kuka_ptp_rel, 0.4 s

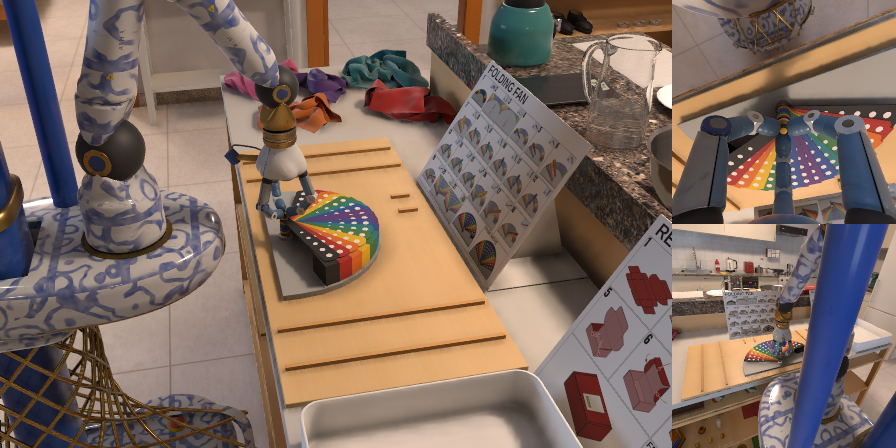R joints 21 7 24 139 -5 34 -33, 345 8 872, 0 0 -100, 77 64 0, 9, tips 0 -13 132, 11 5 132, -11 5 132. Torso joints 482. Base. Camera 216 -1170 1573, 16 84 -52, 98 -20 -2

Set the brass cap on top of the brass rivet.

PTP_REL {A1 0.18, A2 -0.44, A3 0.03, A4 -0.36, A5 0.41, A6 0.75, A7 -0.50}
GRIP(0.0)
SET_thumb({thumb_x 0.0, thumb_y -4.1, thumb_z 2.4})
SET_index({index_x 4.9, index_y 3.8, index_z 4.4})
SET_middle({middle_x -4.9, middle_y 3.8, middle_z 4.3})
